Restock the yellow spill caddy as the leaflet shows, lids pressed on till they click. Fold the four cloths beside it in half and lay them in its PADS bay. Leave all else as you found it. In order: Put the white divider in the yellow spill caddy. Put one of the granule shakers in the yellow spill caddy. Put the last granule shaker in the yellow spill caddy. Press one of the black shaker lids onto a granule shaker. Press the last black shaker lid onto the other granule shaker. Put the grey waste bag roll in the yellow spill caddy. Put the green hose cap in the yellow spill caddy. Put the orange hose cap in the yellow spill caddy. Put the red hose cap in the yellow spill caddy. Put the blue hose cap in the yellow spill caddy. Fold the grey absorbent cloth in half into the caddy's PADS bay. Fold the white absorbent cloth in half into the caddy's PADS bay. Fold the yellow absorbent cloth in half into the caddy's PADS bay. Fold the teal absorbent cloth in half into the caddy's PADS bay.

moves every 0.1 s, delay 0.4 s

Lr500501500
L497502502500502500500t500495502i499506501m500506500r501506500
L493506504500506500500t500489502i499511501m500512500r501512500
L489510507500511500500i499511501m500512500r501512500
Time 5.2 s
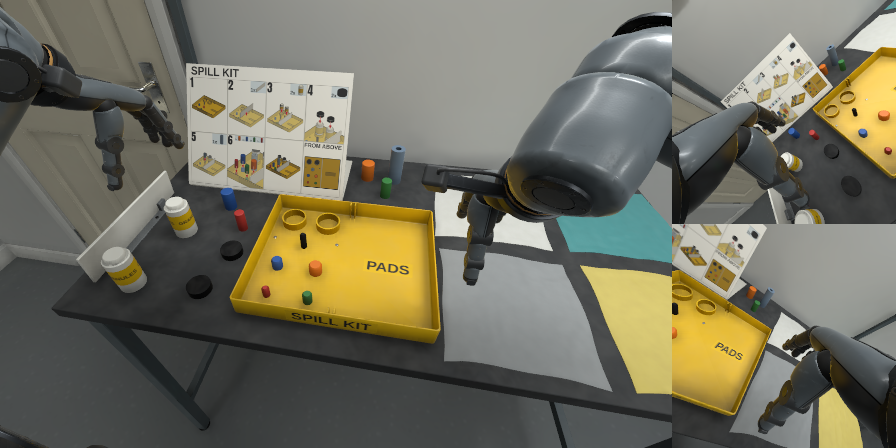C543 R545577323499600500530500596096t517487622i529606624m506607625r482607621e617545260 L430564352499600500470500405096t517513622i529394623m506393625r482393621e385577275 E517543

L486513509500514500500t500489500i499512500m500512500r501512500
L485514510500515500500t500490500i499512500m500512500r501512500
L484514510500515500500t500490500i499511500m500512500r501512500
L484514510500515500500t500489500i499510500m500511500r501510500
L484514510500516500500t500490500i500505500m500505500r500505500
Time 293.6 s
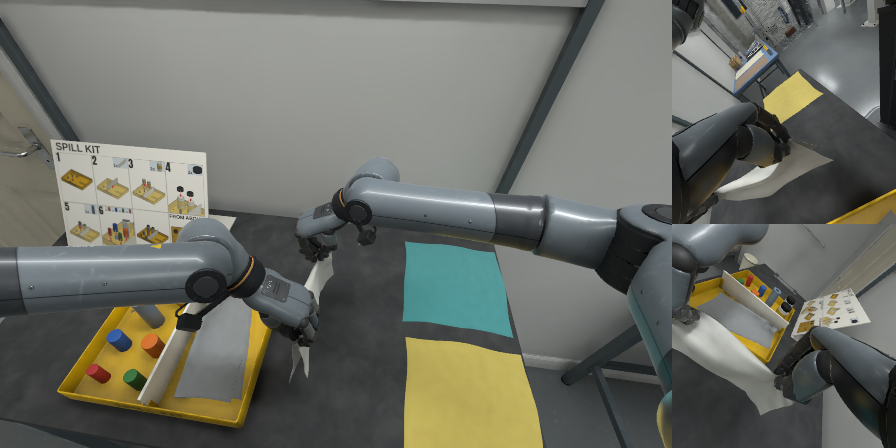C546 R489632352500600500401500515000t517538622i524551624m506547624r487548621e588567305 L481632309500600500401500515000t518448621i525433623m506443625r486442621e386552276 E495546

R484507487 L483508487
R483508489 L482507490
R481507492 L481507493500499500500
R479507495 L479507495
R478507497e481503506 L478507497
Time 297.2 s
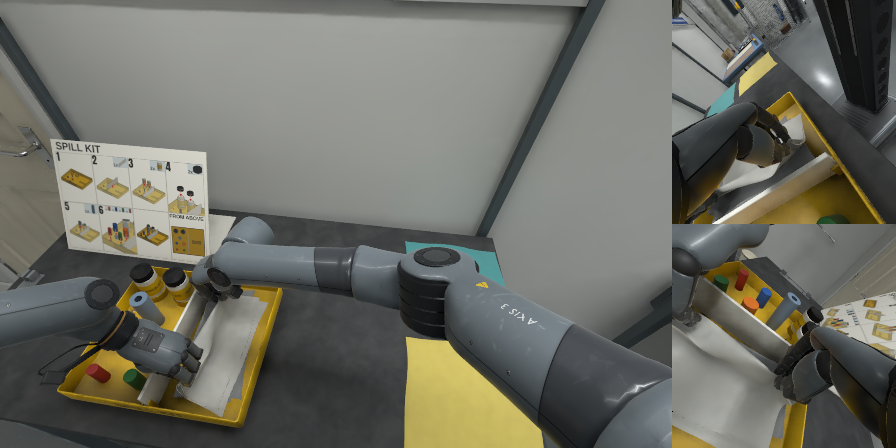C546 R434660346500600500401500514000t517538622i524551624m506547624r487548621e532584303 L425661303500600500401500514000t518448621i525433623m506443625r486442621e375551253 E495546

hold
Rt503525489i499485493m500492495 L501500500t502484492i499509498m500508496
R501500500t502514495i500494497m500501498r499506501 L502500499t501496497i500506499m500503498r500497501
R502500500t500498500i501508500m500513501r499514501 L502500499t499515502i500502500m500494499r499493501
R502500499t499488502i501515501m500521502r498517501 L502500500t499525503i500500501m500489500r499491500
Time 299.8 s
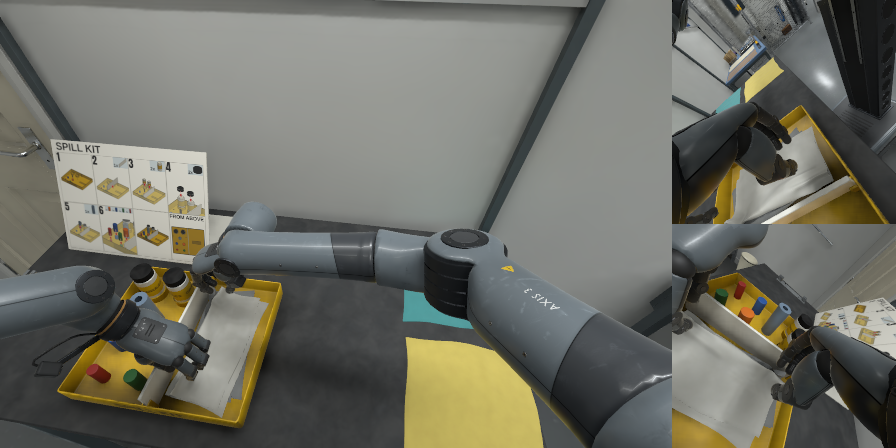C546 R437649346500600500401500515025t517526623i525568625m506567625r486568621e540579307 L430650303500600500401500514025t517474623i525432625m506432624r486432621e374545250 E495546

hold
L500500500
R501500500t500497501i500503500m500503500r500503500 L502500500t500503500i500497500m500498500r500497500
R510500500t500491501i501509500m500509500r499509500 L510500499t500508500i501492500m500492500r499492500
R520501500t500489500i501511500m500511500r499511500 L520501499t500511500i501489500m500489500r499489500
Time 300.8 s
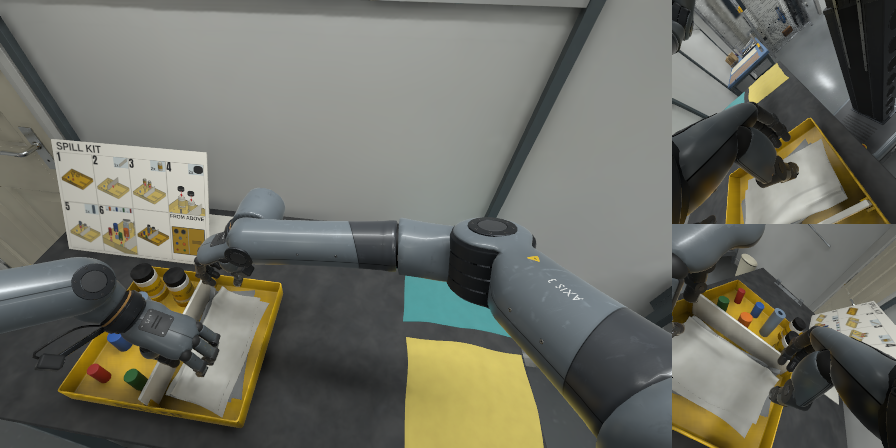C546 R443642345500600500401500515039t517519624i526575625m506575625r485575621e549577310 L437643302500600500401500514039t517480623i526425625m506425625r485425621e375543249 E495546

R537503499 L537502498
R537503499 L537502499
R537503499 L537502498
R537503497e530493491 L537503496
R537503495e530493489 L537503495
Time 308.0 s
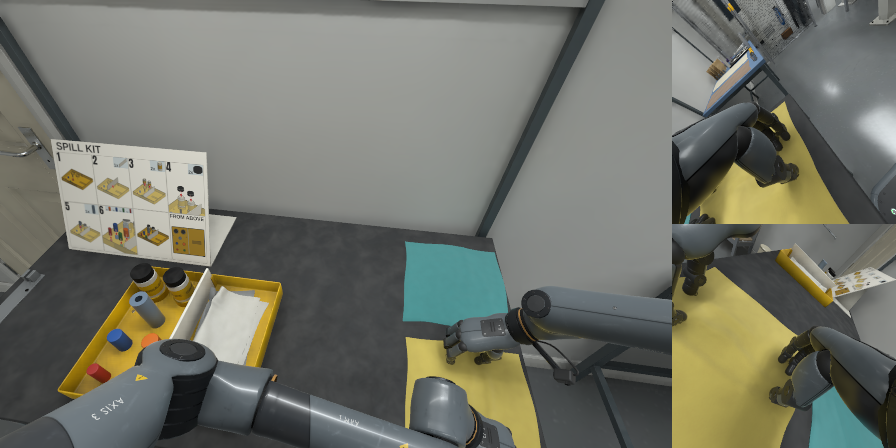C546 R570671315500600500401500517033t517521624i526577625m506565624r486564621e624557263 L561671271501600500402501517033t516480624i526426625m506435625r486435621e450604282 E495546

R500502500500500501500m500495500r500495500 L501502501m500504500r500505500
R501502500t500501500m500495500r500495500 Lm500504500r500505500
Rm500495500r500495500 Lt500498500m500505500r500505500
Rm500495500r500495500 Lm500505500r500505500
Rm500495500r500494500 L500503501m500505500r500505500
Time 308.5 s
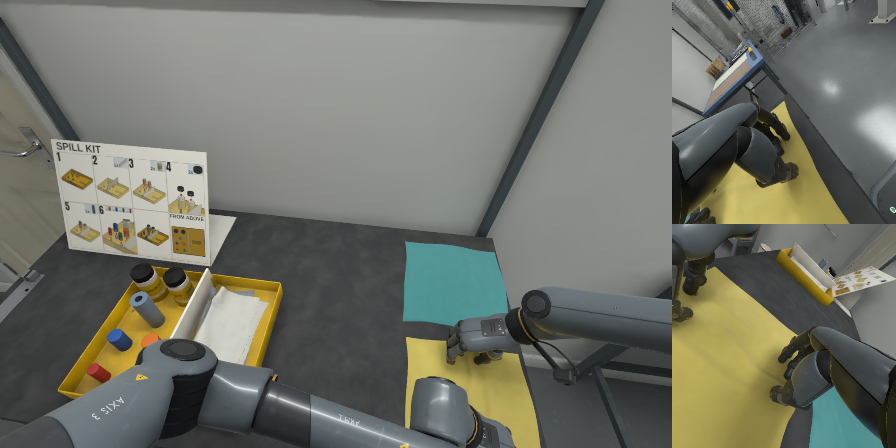C546 R570671315500600500401500517027t517523623i526577625m506557625r487557621e625557263 L561671271501600500402501518028t516479624i526426624m506443625r487443621e450604282 E495546

R501503500t501506499i500496499m500499499r500505500 Lm500505500r500504500
Rt501516497i499490499m500497498r499508500 Lt501488498i500505499m500503498r499493500
Rt502525493i499485497m500495497 Lt502478495i499511499m500505497
R499502500t503527491i499486497m500494497r500503500 Lt503472491i499515497m500507495r499493500
Rt502518493i499488497m500494497r500498500 Lt503476492i499512497m500506497r500499500
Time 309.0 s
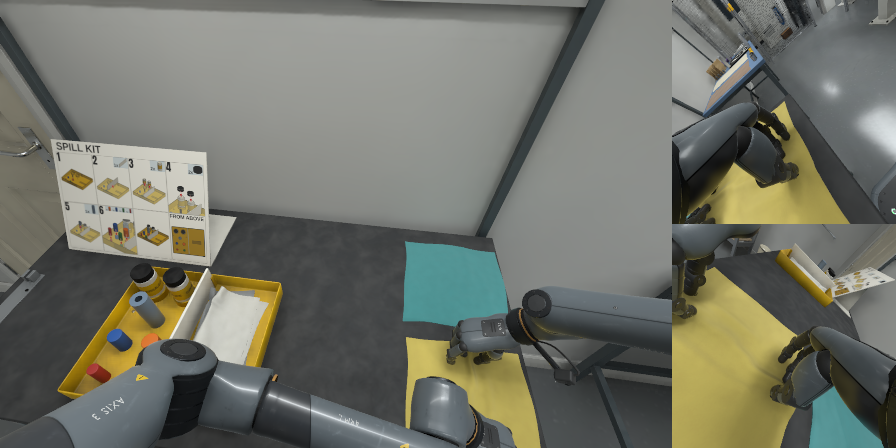C546 R570671315499600500401499517023t517524624i526577625m506550625r487549621e624557263 L562671271501600500402501518026t516479624i526426624m506449625r487451621e450604282 E495546

Rt501512496i499493498m500493497r500497500 Lt501485495i499510498m500507498r500502500
R501501501i500495499m500493498r500497500 L500502500r500503500
R500502501t500505499i500495499r500497500 Lt501489496i500504499m500508497r500503500
Rt500505499i500494499r500497500 L499503500t501487495i500505499r500504500
Rt500506498i499493499r500496500 Lt501486495
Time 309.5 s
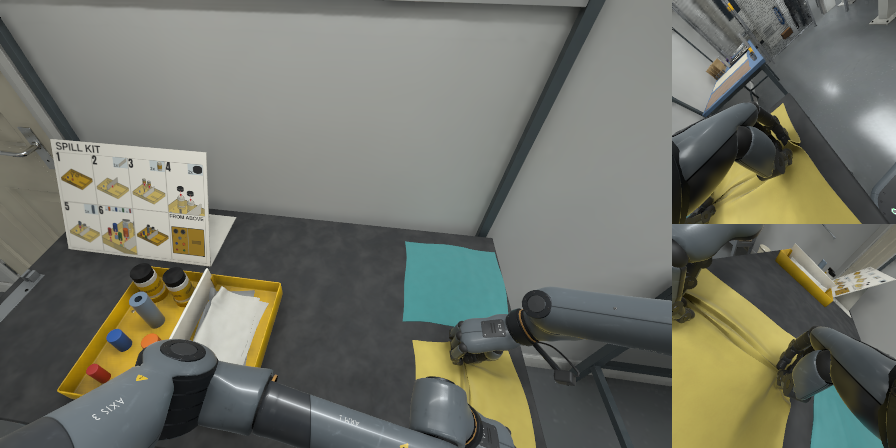C546 R570671315499600500401499517000t519549616i525561622m506545622r487556621e624557263 L561671271501600500402501518000t519458619i525440622m506452623r487444621e450604282 E495546

hold
Rt500507497 Lt501486494i500506498r500502500
Ri499493497r500499500 Lt501486494
hold
Rr500499500
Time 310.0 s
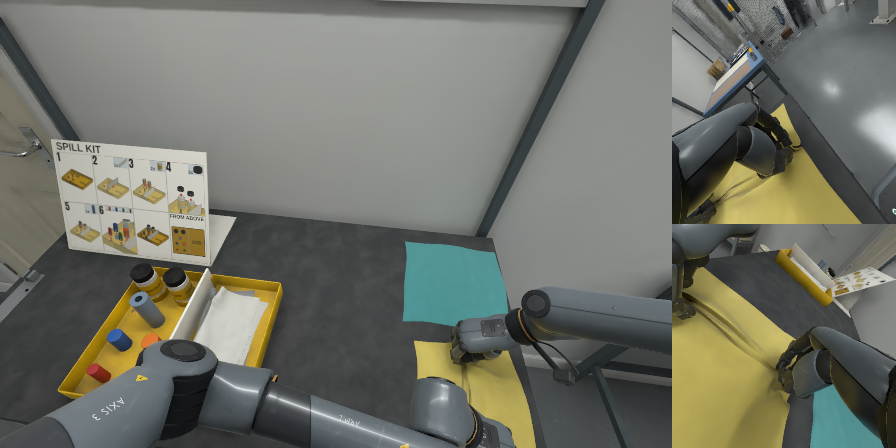C546 R570672315499600500401499517000t519551618i525560623m506542622r487551621e624558263 L562671271501600501402501518000t519457620i525441622m506453624r487449621e450604282 E495546

Rt500507497
R501502500
hold
hold
R501503500 Lt501486494
hold
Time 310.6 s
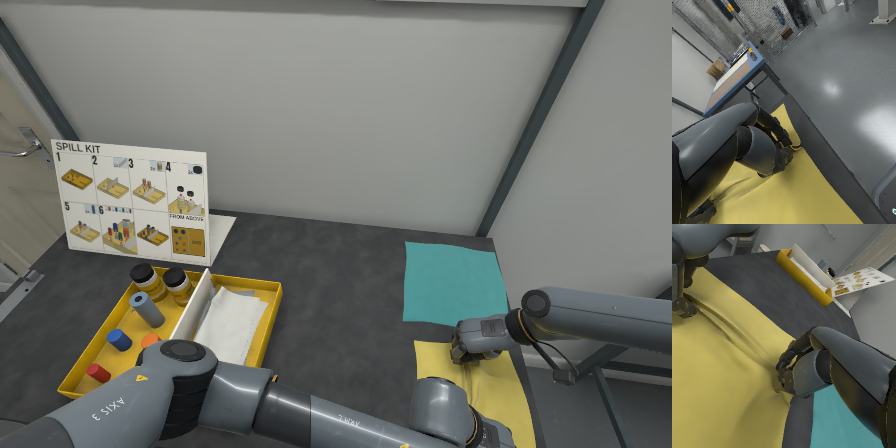C546 R570672315499600500401499517000t519551618i525560623m506542622r487549621e624558263 L562671271501600501402501518000t519457620i525441623m506453624r487450621e450604282 E495546

R501502500 Lr500501500
Li499507498
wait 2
R501500499 L499501500t501485493
R501498499 L499500500
R500496500 L499498500
R500494500 L499496500
R499493500 L500494500i499508497
R499492499 L500492500
R500493499t498490506i500501502m500505502r500498500 L500493500
R500496500
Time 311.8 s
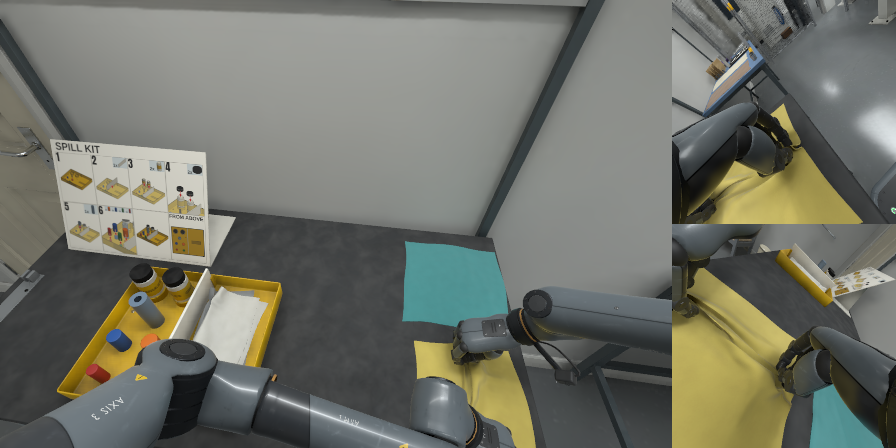C546 R570671315499600500401499517000t519552618i525560623m506542622r487549621e624557263 L561671271501600500402501518000t519456620i525441623m506454624r487451621e450604282 E495546

Rt498491505i500499501m500508502r500503500
Ri500495500 L500500500
hold
Ri500495500
Ri499494500
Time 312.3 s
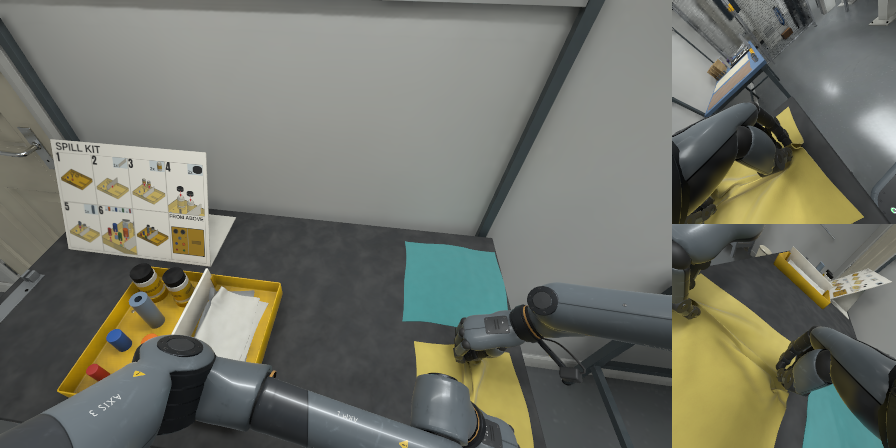C546 R570668315499600500401499517000t519548621i525562625m506544623r487548621e625554262 L561668271501600500402501518000t519455620i525441623m506456623r487451621e449603283 E495546

Rt498497501i499494499
Rt499500500i500496499m500502501
Rt499503499
Rt499503499i500498499
Rt499501499i500499499m500502500r500501500
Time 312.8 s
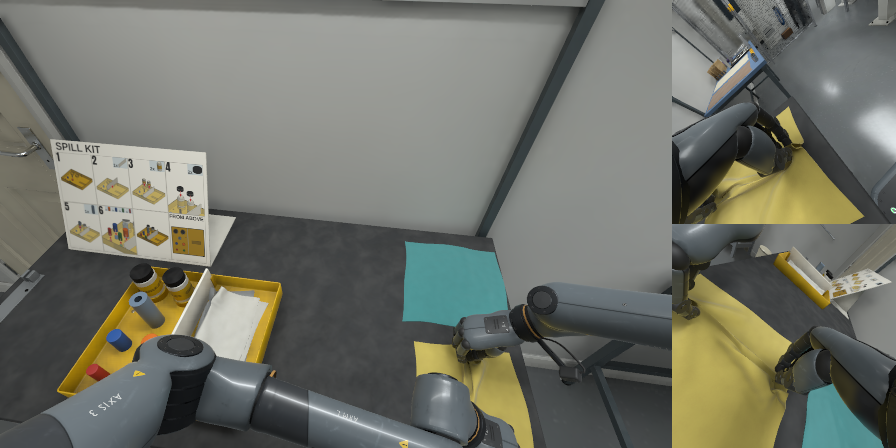C546 R570667315499600500401499517000t518545623i524557625m506548623r487552621e625554262 L561668271501600500402501518000t519455620i525441623m506456623r487451621e450603283 E495546

R500499500t499492501i501505500m500510501r499509500
R501498500t499481501i501514500m500516501r499514500
R501498499t499477501i502516500m500518501r499516500
R500498499m500515500
R500499500r499509500
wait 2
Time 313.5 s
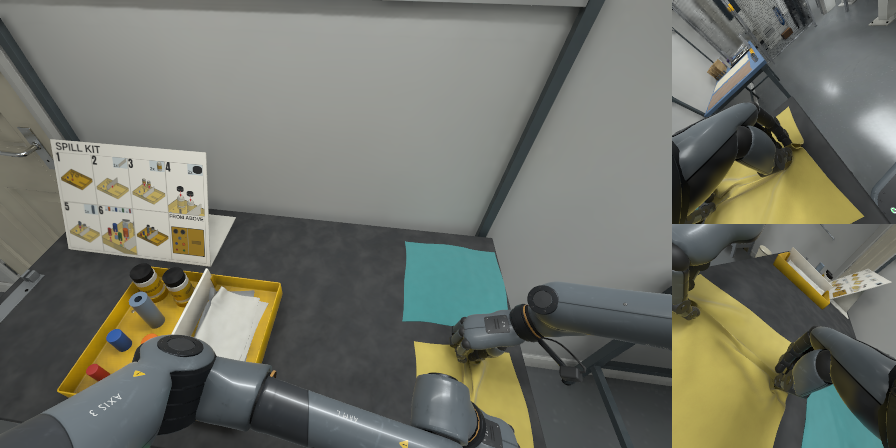C546 R570667315499600500401499517006t517537624i525561625m506558625r486559621e625554262 L561668271501600500402501518000t519455620i525441623m506456623r487451621e450603283 E495546

Lt501486494
hold
Lr500501500
hold
R501500500
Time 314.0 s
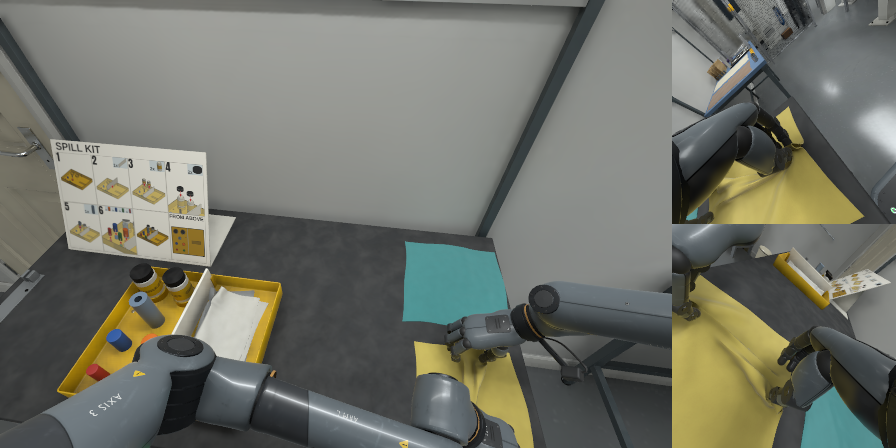C546 R570667314499600500401499517036t517520624i526573625m506573625r485573621e625554261 L561668271501600500402501518000t519455620i525441623m506456623r487451621e450603283 E495546

hold
hold
hold
R499502499
R499505499
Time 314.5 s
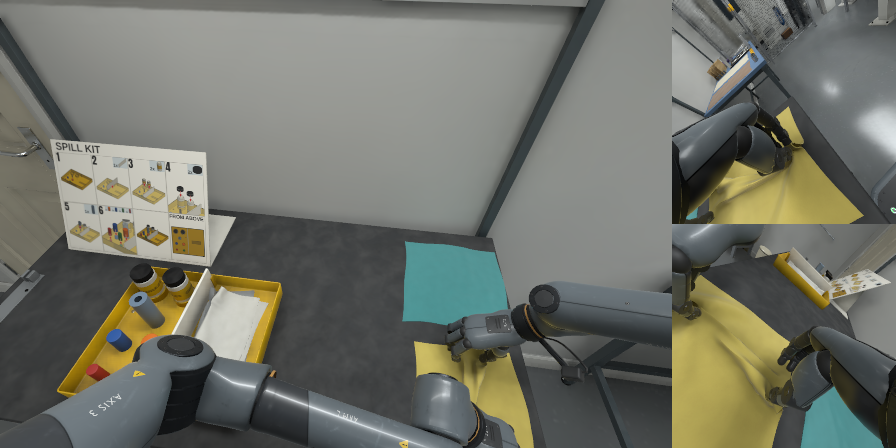C546 R570667315499600500401499517036t517520624i526573625m506573625r485573621e625554261 L561668271501600500402501518000t519455620i525440623m506456623r487452621e450603283 E495546

R500508500
R500509500
R500508500
hold
hold
hold
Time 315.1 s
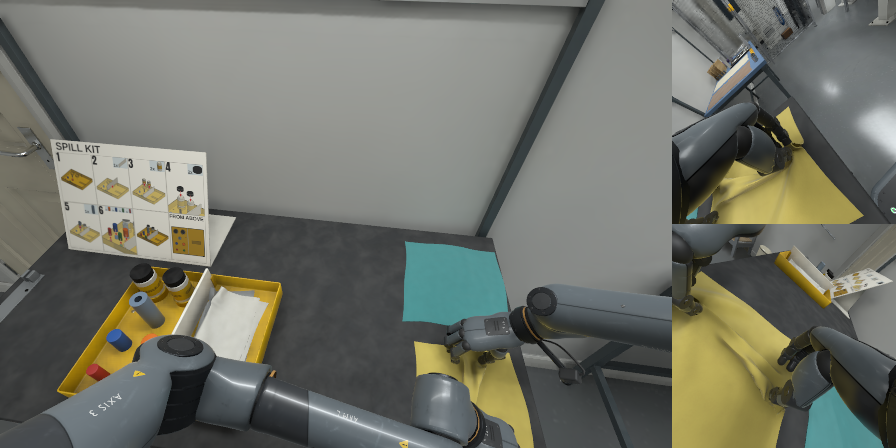C546 R570669314499600500401499517036t517520624i526573625m506573625r485573621e625555262 L561668271501600500402501518000t519455620i525440623m506456623r487452621e450603283 E495546

R500501500
hold
R500501500
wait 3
R500502500t500500499
R500502500500500499500
hold
R499501500t500499500
hold
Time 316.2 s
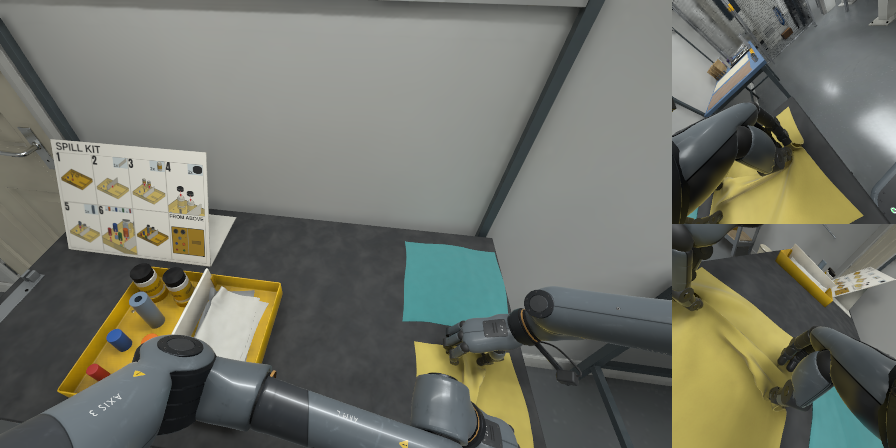C546 R570671315500600500401500517036t517521624i526573625m506573625r485573621e625557262 L561668271501600500402501518000t519455620i525440623m506456623r487452621e450603283 E495546

R500502500
hold
Rt499500501
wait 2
Ri500501500
hold
